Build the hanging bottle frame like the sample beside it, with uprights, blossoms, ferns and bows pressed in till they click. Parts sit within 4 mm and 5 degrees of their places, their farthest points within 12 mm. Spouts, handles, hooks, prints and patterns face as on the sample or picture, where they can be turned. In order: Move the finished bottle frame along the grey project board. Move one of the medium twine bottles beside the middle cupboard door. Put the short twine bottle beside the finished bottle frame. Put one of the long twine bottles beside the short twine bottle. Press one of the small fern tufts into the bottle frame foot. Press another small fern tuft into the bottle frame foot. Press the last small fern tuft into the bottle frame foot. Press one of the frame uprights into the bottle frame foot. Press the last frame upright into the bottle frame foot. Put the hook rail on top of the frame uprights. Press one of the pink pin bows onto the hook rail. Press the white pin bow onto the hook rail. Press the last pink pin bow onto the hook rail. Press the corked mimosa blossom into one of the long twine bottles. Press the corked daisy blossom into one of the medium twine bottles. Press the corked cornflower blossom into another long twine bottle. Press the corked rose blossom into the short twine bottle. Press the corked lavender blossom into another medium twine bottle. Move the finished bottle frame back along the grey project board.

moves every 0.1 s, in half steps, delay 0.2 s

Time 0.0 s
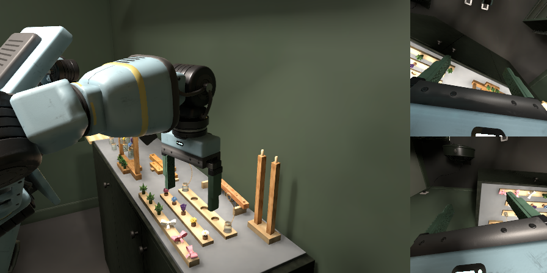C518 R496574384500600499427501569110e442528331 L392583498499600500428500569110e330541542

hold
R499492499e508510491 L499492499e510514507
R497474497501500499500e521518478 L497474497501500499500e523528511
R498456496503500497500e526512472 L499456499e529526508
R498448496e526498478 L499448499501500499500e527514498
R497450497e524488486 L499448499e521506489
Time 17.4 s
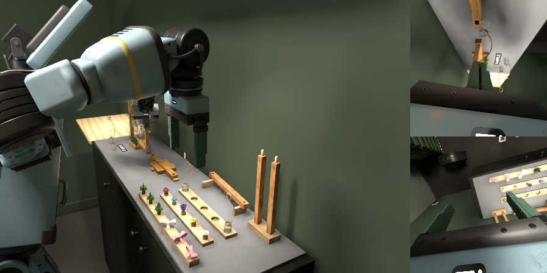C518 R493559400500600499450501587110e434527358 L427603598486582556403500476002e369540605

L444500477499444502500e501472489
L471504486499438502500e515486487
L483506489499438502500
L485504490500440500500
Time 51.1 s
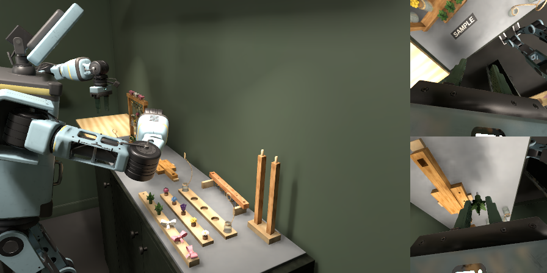C518 R443628564482594529413499450029e455589473 L373594633499600498465498406050e298549650

R496508576
R497516552
R500524527
R501526512
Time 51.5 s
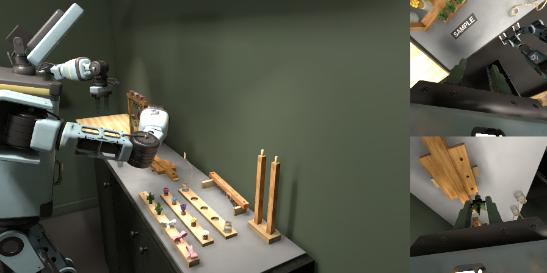C518 R442630581483594530413500450029e451589489 L373594633499600498465498406050e298549650

R501516503
R500506500499500502500
hold
hold
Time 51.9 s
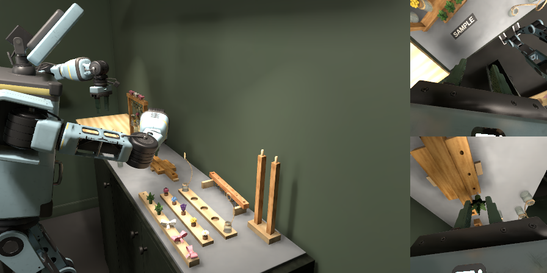C518 R443633583483594530413500451029e450590491 L373594633499600498465498407050e298549650

R504504500
R509510500501500498500
R509514500
R504512500
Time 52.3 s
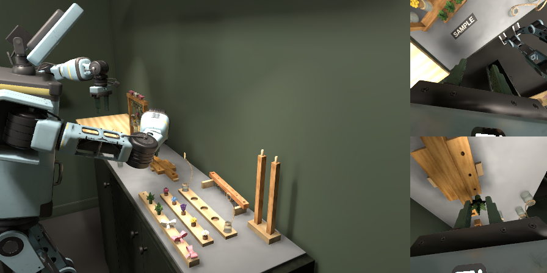C518 R444634583483594530413500450029e450591491 L373594633499600498465498406050e298549650

R502510501
R500510500
hold
hold
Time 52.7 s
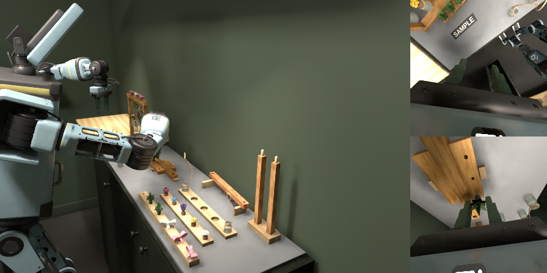C518 R444637583483594530413500451029e449592491 L373594633499600498465498406050e298549650

hold
R500508500
R500514500
R500516500
R500516500
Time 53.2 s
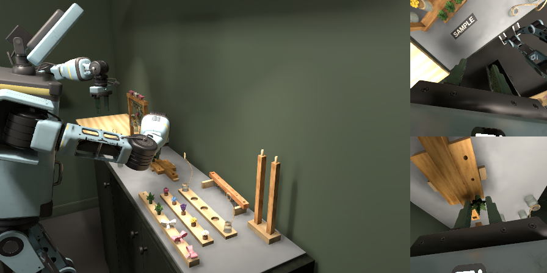C518 R444638583483594530413500451029e449593490 L373594633499600498465498406050e298549650

R500518500
R500524500e498504499
hold
hold
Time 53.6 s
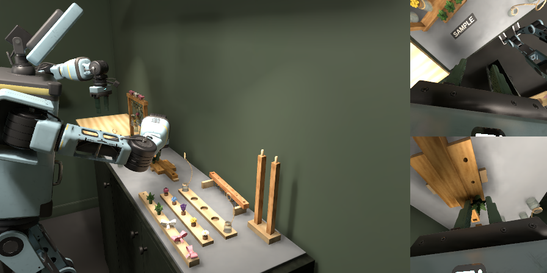C518 R444639583483594531413501450029e449593490 L373594633499600498465498406050e298549650

R500512500500500500500
R500504500500500500513
R500502500
R500500500
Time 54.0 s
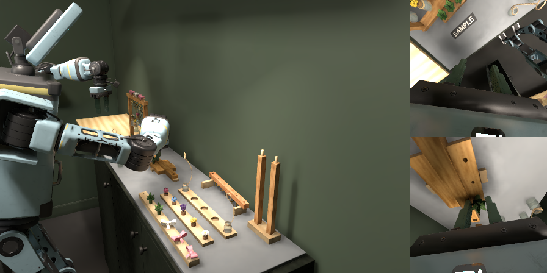C518 R444639583483594531413501450029e449593490 L373594633499600498465498406050e298549650

hold
R501496498
R503486495
R505470489
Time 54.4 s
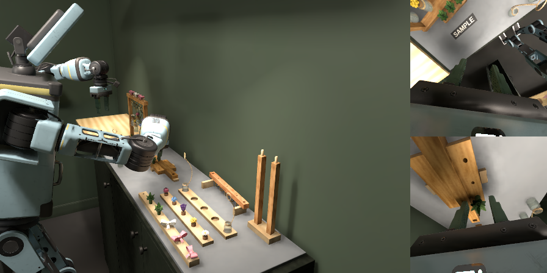C518 R444639583483594531413501450042e449593490 L373594633499600498465498406050e298549650

R509454482
R511444468500500500504
R513452442
R516468417
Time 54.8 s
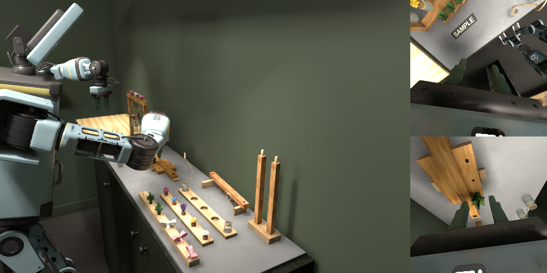C518 R445632579483594531413501450043e452589486 L373594633499600498465498406050e298549650

R517478397e524492401
R518480386
R518482382
R516486381
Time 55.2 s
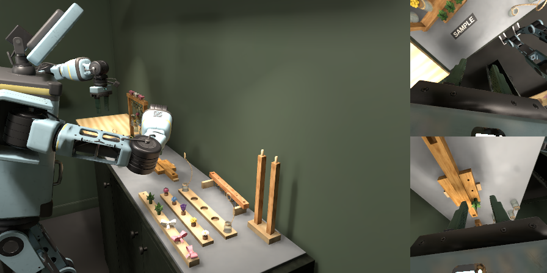C518 R449625560483594531413501451046e457587465 L373594633499600498465498406050e298549650

R516492381
R519498380498498499500
R519506380e473480382
R516512381
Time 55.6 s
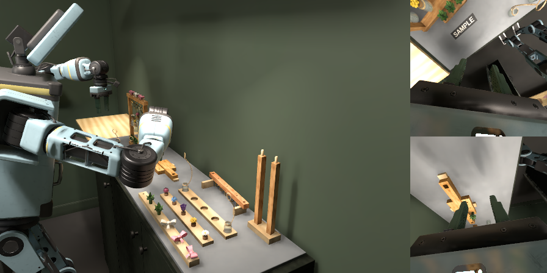C518 R452622534483594531413501451046e455585440 L373594633499600498465498406050e298549650

R518516382
R517520384
R515518396
R512516412498500499500
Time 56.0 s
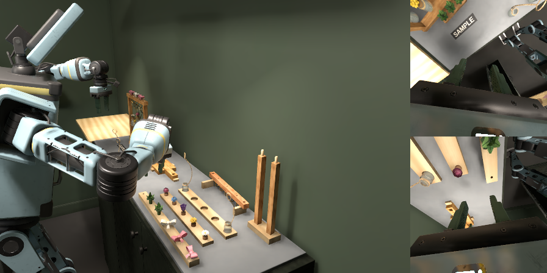C518 R455624508483594531413501450046e445580415 L373594633499600498465498406050e298549650

R509512436
R507508459
R505504480
hold
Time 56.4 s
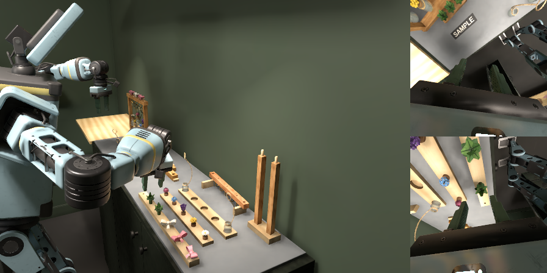C518 R457627491483594530413501450046e437575403 L373594633499600498465498406050e298549650

R500500500
hold
R499502502
R495514506
R488528510499500502500
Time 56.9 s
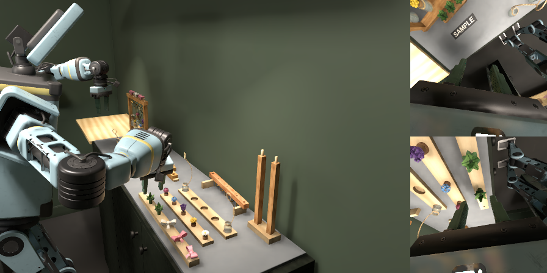C518 R458627489483594530413500450046e437575403 L373594633499600498465498406050e298549650

R487538514
R487540514
R489536513
R493530510
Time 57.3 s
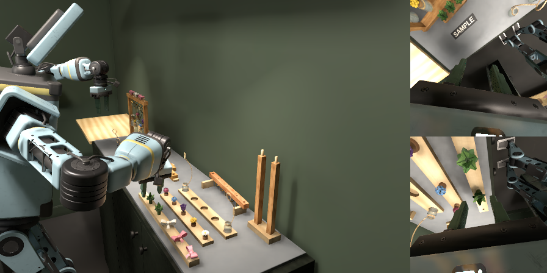C518 R455634491482594530413499450046e438578404 L373594633499600498465498406050e298549650

R497518505
hold
hold
R500500500500500500460
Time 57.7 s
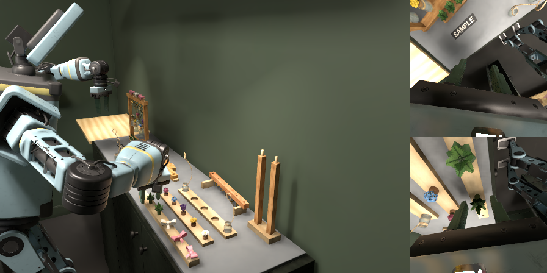C518 R454639493483594530413500450046e438580406 L373594633499600498465498406050e298549650

R500500500500502500460
R500500500500500500460
R500500500500500500469
R500500500
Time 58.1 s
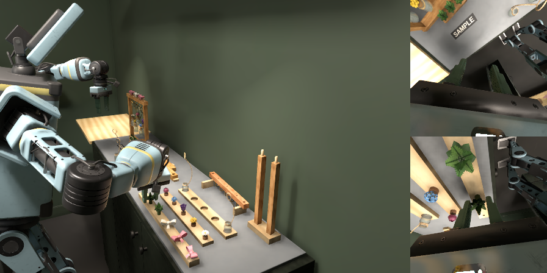C518 R454639493483594530413500450030e438580405 L373594633499600498465498406050e298549650

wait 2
R500488500
R500474500
R500462500
R501460503e504482500
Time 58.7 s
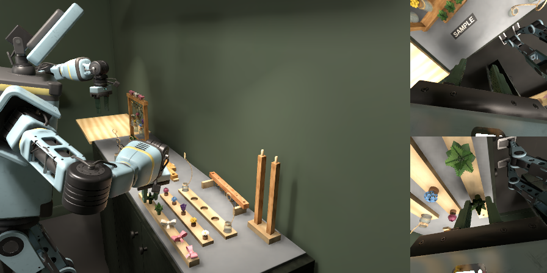C518 R454637493483594530413500451029e438579405 L373594633499600498465498406050e298549650

R498464521
R494472548
R492484585
R491494614
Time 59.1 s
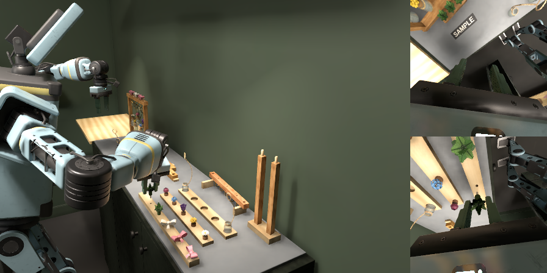C518 R454629496483594530413500451029e442578409 L373594633499600498465498406050e298549650

R487500625
R487500627
R487500627
R487500627e525514626
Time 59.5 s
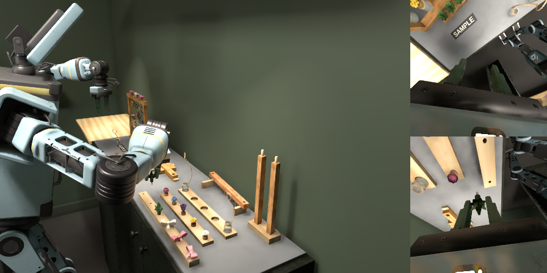C518 R452628521483594529413499450029e453587433 L373594633499600498465498406050e298549650

R487500627502500501500e516506626
R488500628
R488500624
R488502615500500500500
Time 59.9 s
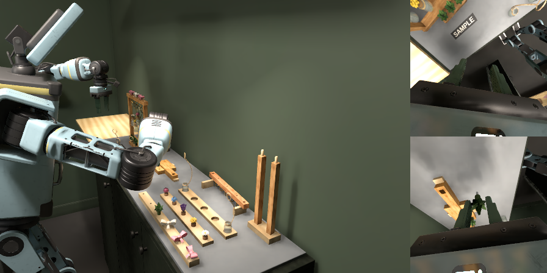C518 R450628549482594529413499450029e456589461 L373594633499600498465498406050e298549650

R491506591
R492514565
R498524535
R500528513
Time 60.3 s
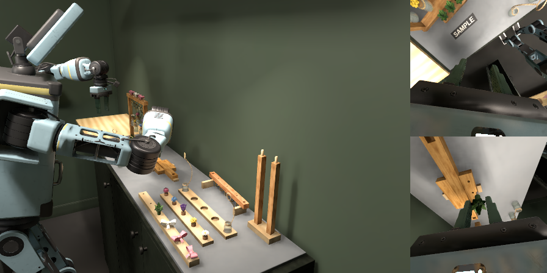C518 R448629571482594529413499450029e453589482 L373594633499600498465498406050e298549650

R501518503
hold
hold
R502506501
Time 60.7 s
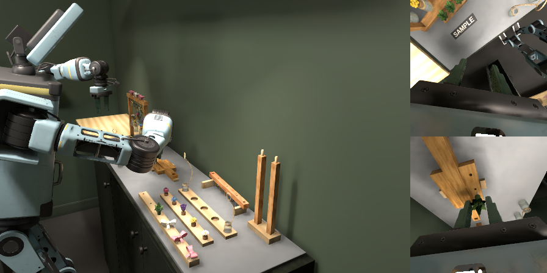C518 R448633575483594529413500450029e452591483 L373594633499600498465498407050e298549650

R504510500502502501500
R504512500
R503512499
R500510500
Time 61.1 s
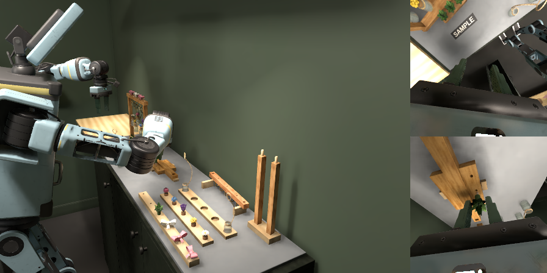C518 R448635575483594530413500451029e452592483 L373594633499600498465498406050e298549650

R499508502
R500506500
hold
hold
